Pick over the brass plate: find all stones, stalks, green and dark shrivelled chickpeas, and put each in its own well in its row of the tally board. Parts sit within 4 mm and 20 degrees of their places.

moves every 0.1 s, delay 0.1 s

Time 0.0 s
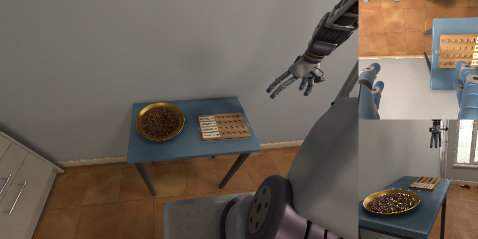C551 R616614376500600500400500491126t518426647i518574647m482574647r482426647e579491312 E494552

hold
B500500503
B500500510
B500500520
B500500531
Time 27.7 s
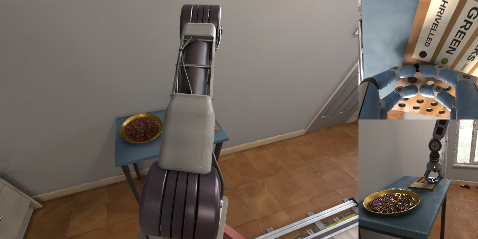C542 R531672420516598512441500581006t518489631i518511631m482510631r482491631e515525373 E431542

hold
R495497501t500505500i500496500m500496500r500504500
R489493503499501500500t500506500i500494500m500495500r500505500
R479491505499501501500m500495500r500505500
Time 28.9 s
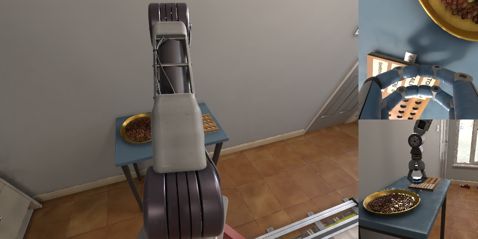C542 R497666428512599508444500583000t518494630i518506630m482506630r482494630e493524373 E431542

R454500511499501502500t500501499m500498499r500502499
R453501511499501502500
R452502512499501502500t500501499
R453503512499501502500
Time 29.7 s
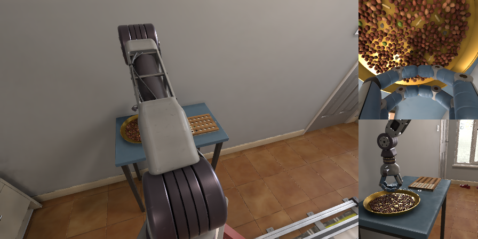C542 R453668439506600504447500585000t518493630i518506630m482506630r482494630e471536374 E431542

R465507509500501501500m500499499
R474507507500501501500
R483507504
R492504502
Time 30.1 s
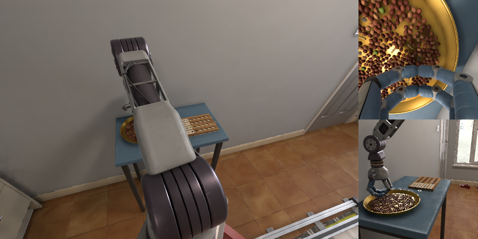C542 R440670443505600503448501585000t518493630i518506630m482507630r482494630e463545375 E431542

Rm500498499
hold
hold
R500505498498499504500
R499509497496499507500
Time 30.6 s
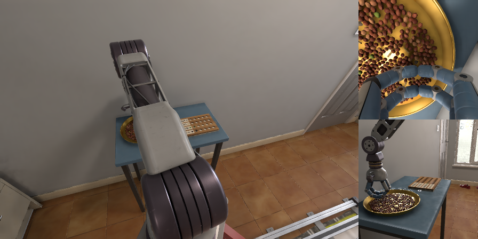C542 R438671443505600503448500585000t518493630i518506630m482507630r482494630e462547375 E431542

R500510498496500506500
R500507499498500503500
R500505499
R499503500t500501499
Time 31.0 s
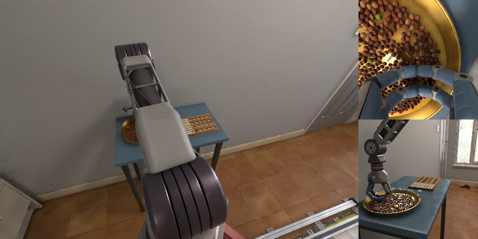C542 R438675442497600498447500585000t518493630i518506630m482507630r482494630e464550377 E431542

R500502500t500499499i500500499m500499499r500500499
R500501500t500496500i500504500m500503500r500496500
Rt500494500i500506500m500505500r500494500
Rm500505501
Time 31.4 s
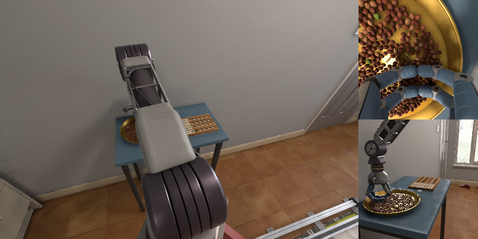C542 R438676442497600498447500585000t518492630i518507630m482507630r482493630e464550377 E431542

Rt500498501
hold
hold
hold
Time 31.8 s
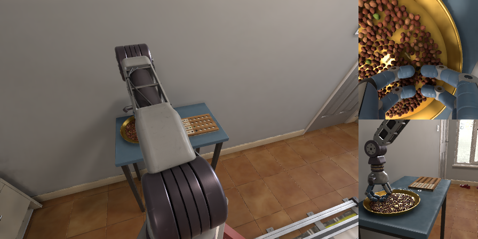C542 R438676442497600498447500585009t518487631i518512630m482512631r482488630e464550377 E431542

hold
hold
hold
hold
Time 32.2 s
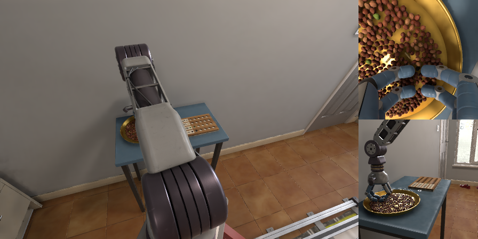C542 R438676442497600498447500585009t518488631i518512630m482512631r482488630e464550377 E431542

hold
hold
hold
hold
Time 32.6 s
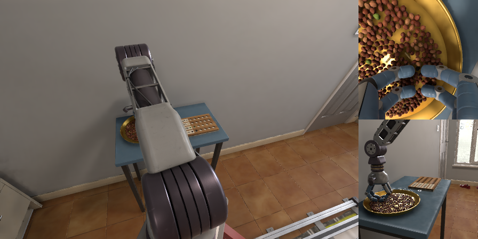C542 R438676442497600498447500585009t518488631i518512630m482512631r482488630e464550377 E431542

hold
hold
hold
hold
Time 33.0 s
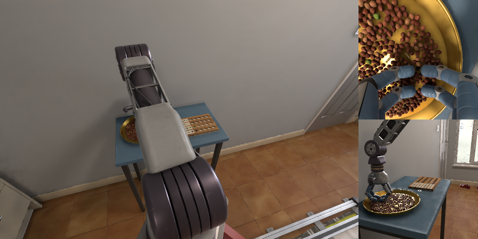C542 R438676442497600498447500585009t518488631i518512630m482512631r482488630e464550377 E431542

hold
hold
hold
hold
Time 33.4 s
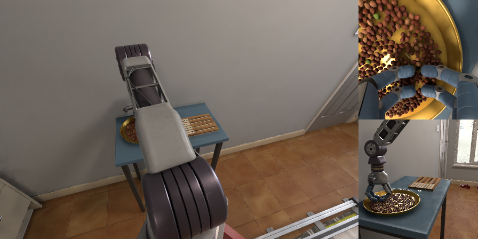C542 R438676442497600498447500585009t518488631i518512630m482512631r482488630e464550377 E431542

hold
hold
hold
hold
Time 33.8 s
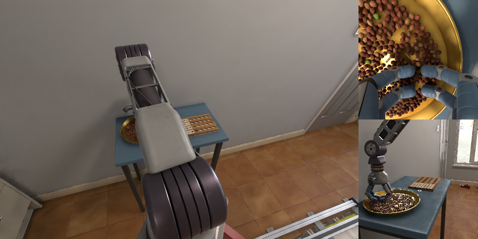C542 R438676442497600498447500585009t518488631i518512630m482512631r482488630e464550377 E431542

hold
hold
hold
hold
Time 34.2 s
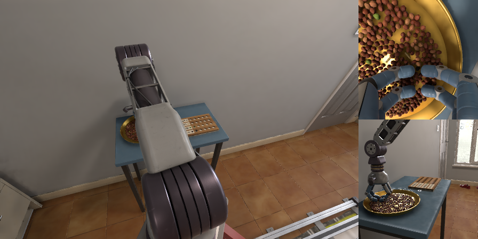C542 R438676442497600498447500585009t518488631i518512630m482512631r482488630e464550377 E431542

hold
hold
hold
R499500500503499497500
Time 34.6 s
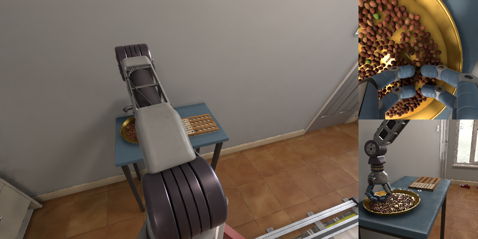C542 R438676442497600498447500585009t518488631i518512630m482512631r482488630e464550377 E431542

R499501500505499493500
R499502500504499494500
R501504500
R501504500
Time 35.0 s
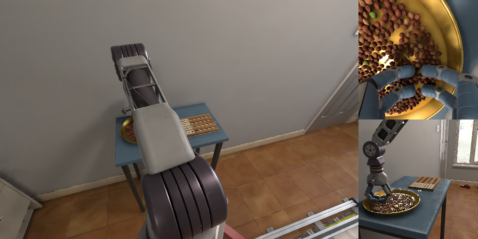C542 R437676442504600503446499584009t518488631i518512630m482512631r482488630e461550375 E431542

R500504500
hold
R500503499r500500501
Rt500499500i500501501
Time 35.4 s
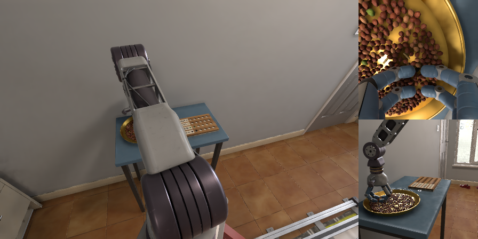C542 R438677442504600503446499584008t518488630i518512630m482512631r482488630e461550376 E431542

hold
hold
Rt500499501
Rr500499501
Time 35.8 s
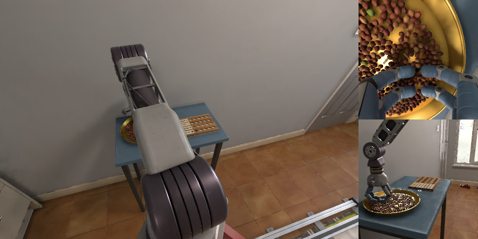C542 R438677442504600503446499584008t518488630i518512630m482512631r482488630e461550376 E431542

Ri500501502
hold
hold
Rt500499501m500501500
